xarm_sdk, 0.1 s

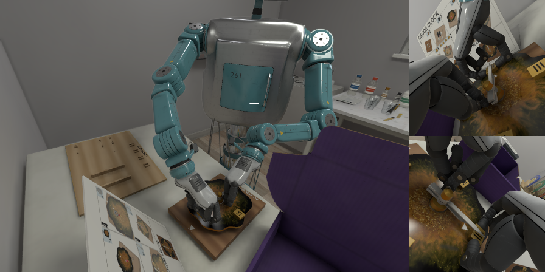R 619 -50 837, 4 2 -100, 49 87 3, 11, tips 18 29 104, 18 65 106, 6 45 63. L 563 11 854, 28 -11 -95, -91 27 -30, 0, tips 9 -49 121, 19 -44 123, 7 -44 67. Base. Camera 953 16 1288, -85 -18 -50, -24 97 5
right.set_servo_cartesian([618.6, -50.0, 836.7, 178.2, 1.4, 150.9])
right.set_gripper_position(97)
right.move_thumb(17.8, 29.0, 104.2)
right.move_index(17.7, 65.0, 106.1)
right.move_middle(6.3, 44.8, 62.6)
left.set_servo_cartesian([562.8, 11.1, 854.2, -162.3, -1.4, -107.2])
left.set_gripper_position(0)
left.move_thumb(8.8, -49.2, 120.7)
left.move_index(19.5, -43.9, 123.3)
left.move_middle(6.6, -43.6, 66.8)
base.move(0.0, 0.0, 0.0)

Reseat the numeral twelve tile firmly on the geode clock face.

right.set_servo_cartesian([618.2, -50.5, 834.8, 178.7, 1.1, 150.9])
right.set_gripper_position(130)
right.move_thumb(17.7, 26.4, 105.3)
right.move_index(18.3, 66.0, 106.7)
right.move_middle(6.3, 44.9, 62.5)
left.set_servo_cartesian([562.2, 14.8, 839.0, -163.7, -0.8, -106.9])
left.move_thumb(14.8, -47.8, 122.0)
left.move_index(19.4, -41.4, 122.1)
left.move_middle(6.6, -43.5, 67.0)
base.move(0.0, -0.2, 0.0)
